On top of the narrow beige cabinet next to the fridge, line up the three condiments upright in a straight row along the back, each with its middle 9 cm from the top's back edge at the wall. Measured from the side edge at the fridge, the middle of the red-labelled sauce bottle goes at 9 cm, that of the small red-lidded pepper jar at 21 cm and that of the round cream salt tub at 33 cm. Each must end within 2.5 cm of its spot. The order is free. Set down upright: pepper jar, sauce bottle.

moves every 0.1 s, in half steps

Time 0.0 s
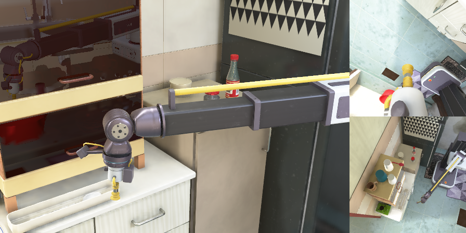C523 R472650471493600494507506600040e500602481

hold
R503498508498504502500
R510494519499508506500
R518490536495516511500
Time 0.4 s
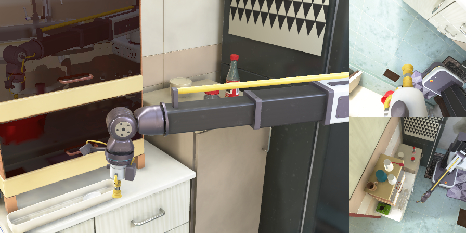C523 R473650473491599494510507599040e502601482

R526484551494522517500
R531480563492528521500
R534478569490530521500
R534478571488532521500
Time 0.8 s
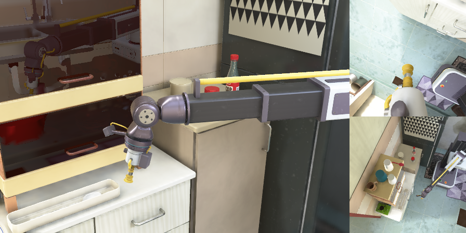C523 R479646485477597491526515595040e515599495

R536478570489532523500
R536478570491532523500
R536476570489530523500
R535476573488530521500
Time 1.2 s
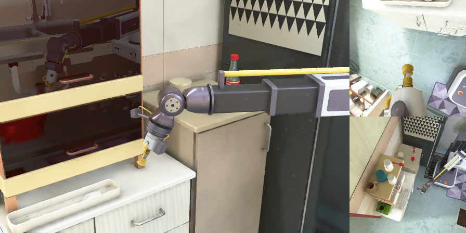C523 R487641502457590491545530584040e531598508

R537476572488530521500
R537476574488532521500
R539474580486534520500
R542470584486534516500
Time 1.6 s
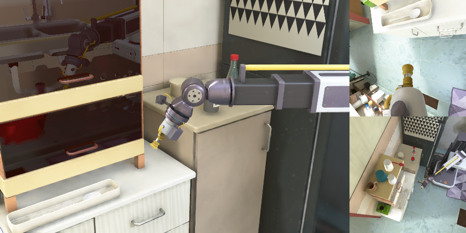C523 R495636518443582494558545568040e546596520

R544470587485534514500
R547468589485536510500
R547466593484536504500
R547466595486538502500
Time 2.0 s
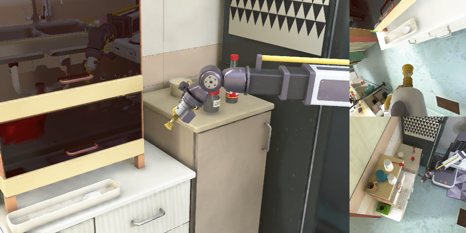C523 R505629537438578501570555546040e559593533

R547468595486538500500
R547466595486538500500
R547464595486536500500
R547466595488538499500
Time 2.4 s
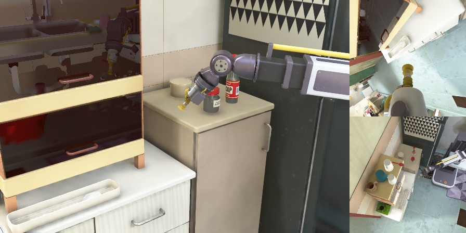C523 R513623554439579508578558524040e568587546

R547464595488538499500
R547466595486538502500
R547466593486538504500
R547466595486538504500
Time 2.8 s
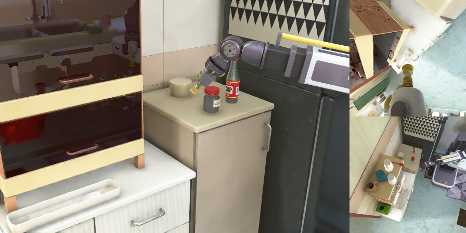C523 R524615576442579517580560493040e575581559

R547466595486538504500
R547468595487538506500
R547468593489538505500
R547468593488538503500
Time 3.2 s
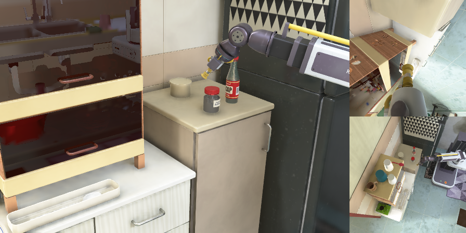C523 R533608594444579524573561469040e583575572

R547470593486536502500
R545470593484536500500
R545472589483536496500
R542474586483534492500
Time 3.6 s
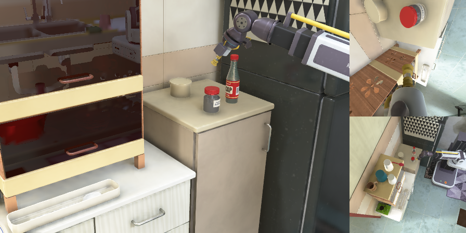C523 R544602615453583529561554442040e587569587

R542476582482534488500
R539478578480532486500
R537480574480532486500
R535482574478530484500
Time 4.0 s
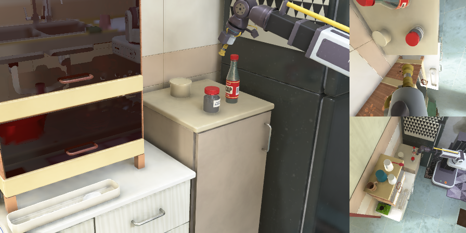C523 R552597631467591526549540423040e587561602

R535484573478530482500
R534486571478530482500
R536488570480530482500
R536492570480530484500
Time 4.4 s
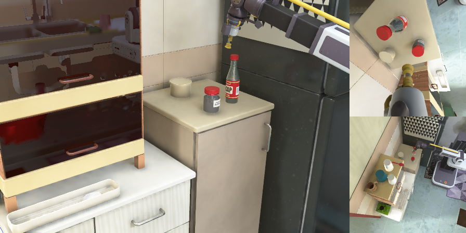C523 R559595646483597516535521409040e585555620

R534494571480530484500
R534500569480530484500
R532506567480528484500
R526510553484522486500
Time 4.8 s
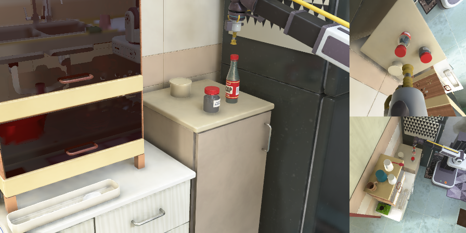C523 R566595660496600504517505401040e584553638

R521510540489518489500
R513508523493510493500
hold
hold
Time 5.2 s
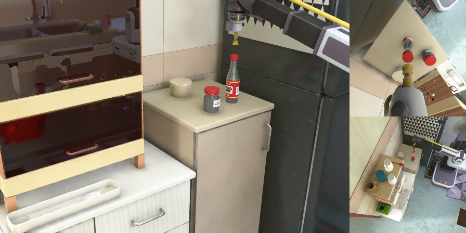C523 R568596664500600500510500401040e584554646

hold
hold
R500514500500500500460
R500530500
R500540500
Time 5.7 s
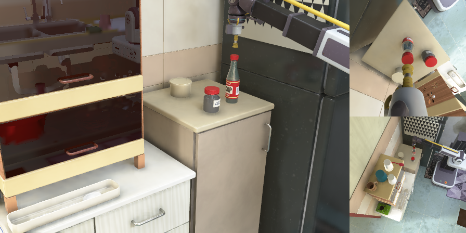C523 R568600664500600500511500401000e584557646

R500540500
R500534500
R500524500
R500518500
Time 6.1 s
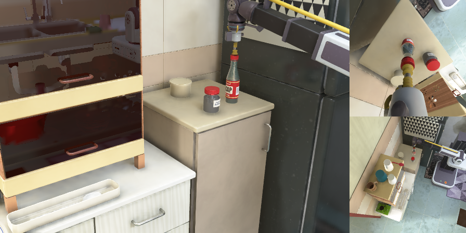C523 R568606664500600500511500401000e584563646

R500512500
hold
hold
R498488502
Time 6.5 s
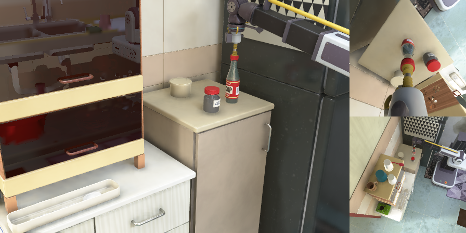C523 R568607664500600500511500401000e584564646

R497472506
R491460523
R481458542
R468466568
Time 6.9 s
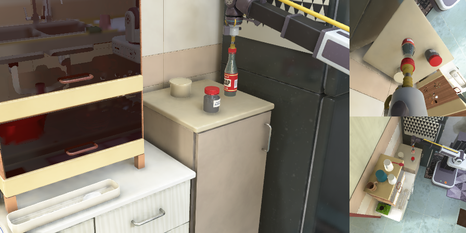C523 R565600670500600500511500401000e582559650

R460476585
R455488598
R454494604
R452496606
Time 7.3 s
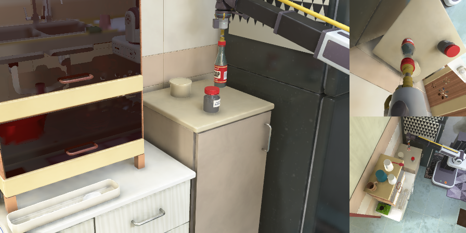C523 R556598691500600499511499401000e572555669

R452500604
R455508598
R460514589
R469520566
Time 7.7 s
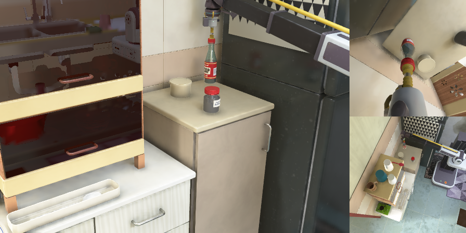C523 R547601710500600500510499401000e563557689

R479526545502500502500
R489528523
R495524509
R498516502
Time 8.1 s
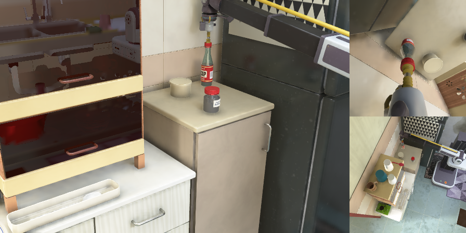C523 R545606715500600500510500401000e560562695

R500510500
hold
hold
R500502500
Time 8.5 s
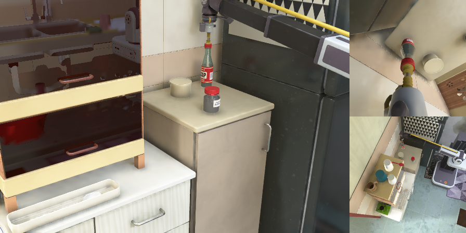C523 R545607715500600501510501401000e560563695

hold
hold
R500502500498500500530
hold
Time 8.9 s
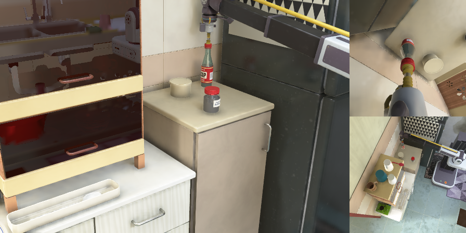C523 R545607715500600500510500401000e560563695

hold
hold
hold
hold
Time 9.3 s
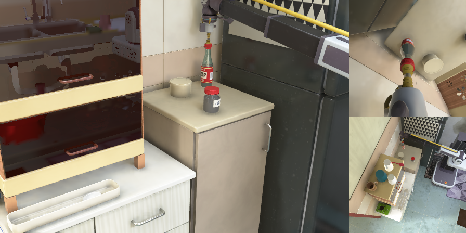C523 R545608715500600500510500401040e560563695

R498494498504500502500
R495480494509500505500
R484468482513500511500
R464464464520500516500
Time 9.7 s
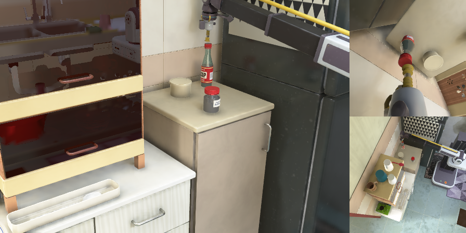C523 R543603712495600507510507401040e560560691

R446476448525500521500
R439498439527500525500
R439518441525500525500
R443532444521500522500
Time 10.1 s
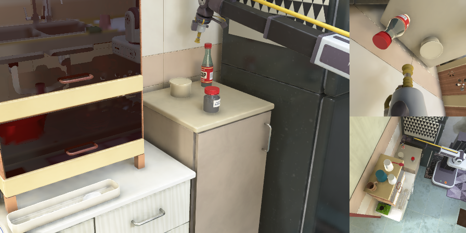C523 R532603702480595522508524403040e558561673

R448544450509500511500
R453552455494500499500
R455564459482500488500
R459574462476500481500
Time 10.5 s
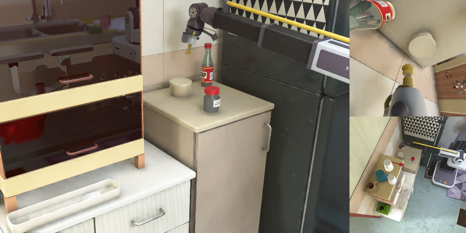C523 R522614692479595521508523403040e549571664

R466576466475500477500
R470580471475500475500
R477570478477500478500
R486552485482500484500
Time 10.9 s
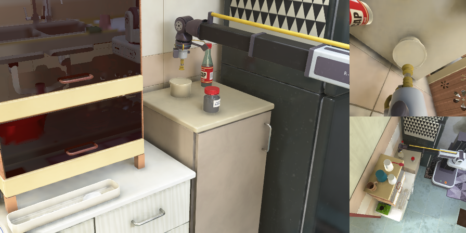C523 R515629686495600505510505401040e536583667

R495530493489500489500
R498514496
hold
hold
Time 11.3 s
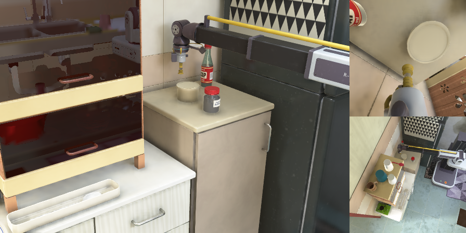C523 R514634685500600500510500400040e533587668

hold
hold
R509498487
R517500472
R527502455
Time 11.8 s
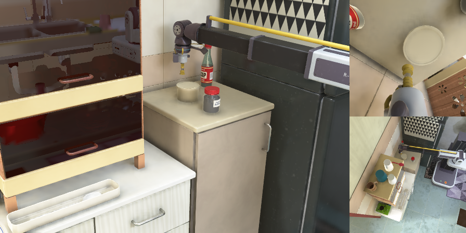C523 R517634681500600500510500400040e534586666

R532504446
R531508452
R522508463
R510506481
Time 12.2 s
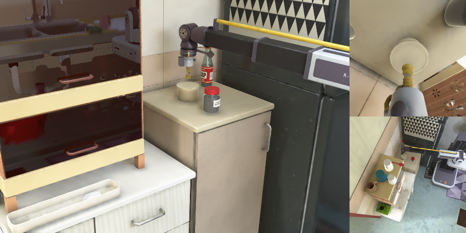C523 R522635672500600500510500400040e541588656

R503502494
hold
hold
hold
R500514498500500500460
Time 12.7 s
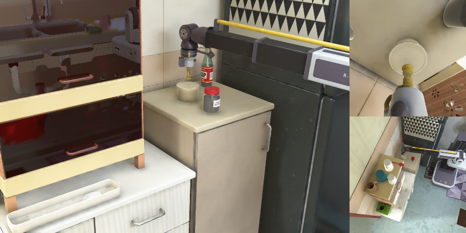C523 R522635672500600500510500400040e541588656

R500528498
R500532498
R500526500
R500520500
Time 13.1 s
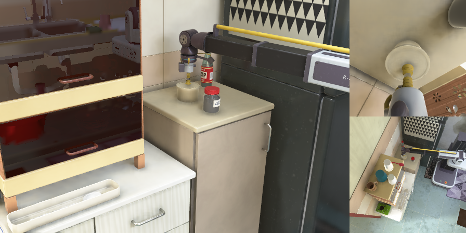C523 R522641672500600500510500400000e541593655

R500512500
R500506500
hold
hold
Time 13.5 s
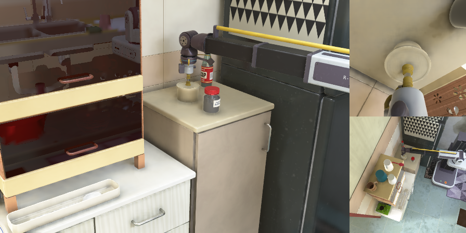C523 R522642672500600500510500400000e541594656

R500488500
R496472500
R482456504
R463454508
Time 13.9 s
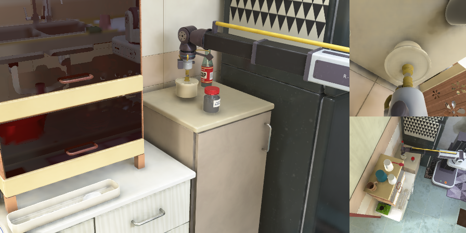C523 R520636672500600500510500400000e540590656

R435466516
R416482520
R408500521
R415512518
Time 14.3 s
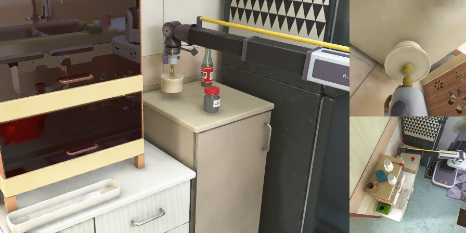C523 R505634676500600500510500400000e525586660

R441524513
R467532508
R486532504
R494526501
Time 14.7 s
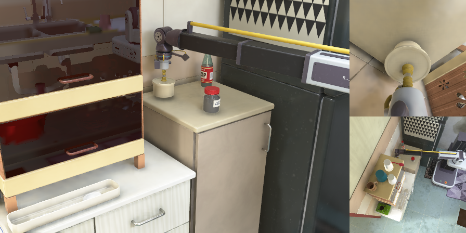C523 R497640678500600500510500400000e516592662

R498516500
R500510498
hold
hold
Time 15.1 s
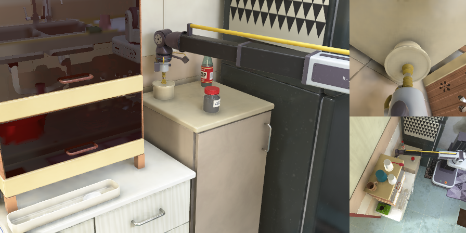C523 R496642678500600500510500400000e516594662

hold
R500502500500500500530
hold
hold
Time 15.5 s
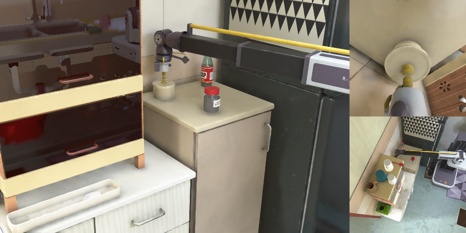C523 R496642678500600500510500400040e516594662

hold
R500498500
R500490500504500504500
R504480498509500509500
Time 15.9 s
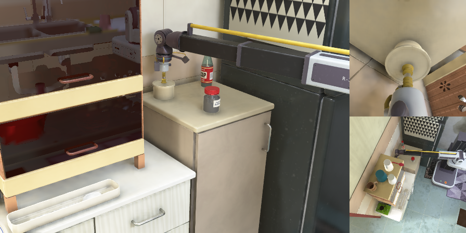C523 R496641678498600502510502401040e516594662

R511466491514500518500
R520456484519500524500
R529456476521500528500
R537460470524500529500
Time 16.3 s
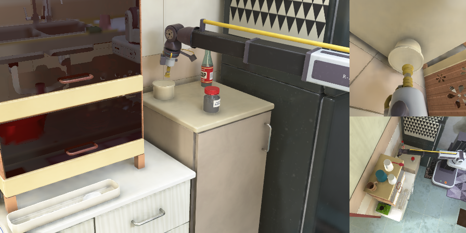C523 R500634675484598513509514401040e527588653

R542466465524500529500
R546470462524500529500
R546476462524500531500
R546480462524500529500
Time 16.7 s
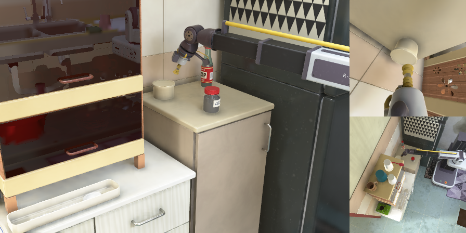C523 R510627666461587531503534406040e546586638

R546482460521500524500
R548484460514500517500
R550488458502500504500
R551490458493500491500
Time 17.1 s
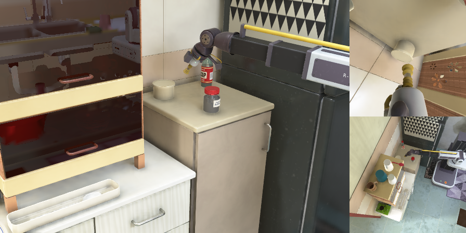C523 R521624658454581536500541409040e561587626

R550492458484500480500
R550494460479500472500
R548496460476500471500
R548498458476500471500
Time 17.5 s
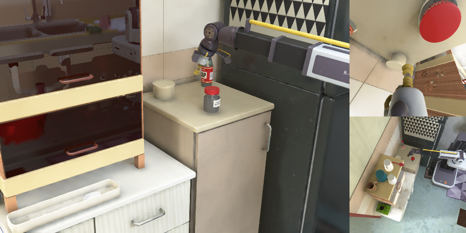C523 R531623650470593524506527404040e564581623

R550502458474500469500
R550504458474500469500
R548506462476500471500
R542508465479500474500
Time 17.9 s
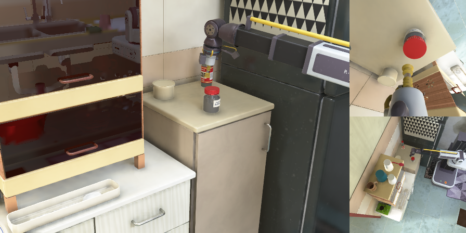C523 R541624641491599507510508401040e565579622

R533508472483500478500
R522508481488500485500
R511504491493500493500
R506502497
